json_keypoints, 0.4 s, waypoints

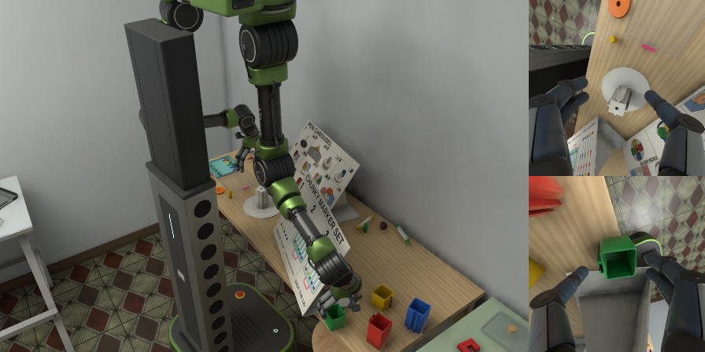R 82 -524 69, -5 18 -98, -94 32 10, 81, tips 0 -50 146, 12 48 146, -12 49 147. L 277 176 169, -26 -5 -96, 95 16 -27, 79, tips 0 49 145, 12 -48 147, -12 -47 147. Base. Camera -625 -1096 1169, 51 65 -56, 78 -63 -3
{"right": {"points": [87.4, -545.1, 187.1, 129.4, -539.6, 64.0, 34.3, -507.7, 74.3], "thumb": [0.0, -49.5, 145.8], "index": [11.5, 48.4, 146.5], "middle": [-11.5, 48.6, 146.6]}, "left": {"points": [308.4, 181.9, 285.1, 324.0, 184.2, 156.3, 229.8, 168.4, 182.7], "thumb": [0.0, 48.6, 145.4], "index": [11.5, -47.8, 146.7], "middle": [-11.5, -47.5, 146.8]}, "base": [0.0, 0.0, 0.000]}

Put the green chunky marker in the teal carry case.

{"right": {"points": [87.3, -545.3, 165.5, 129.7, -540.3, 42.3, 33.9, -508.1, 52.6], "thumb": [0.0, -49.8, 145.8], "index": [11.5, 49.1, 146.4], "middle": [-11.5, 49.0, 146.6]}, "left": {"points": [308.7, 181.6, 285.1, 324.5, 184.2, 156.1, 229.6, 168.2, 182.8], "thumb": [0.0, 49.7, 145.3], "index": [11.5, -48.1, 146.7], "middle": [-11.5, -47.9, 146.8]}}
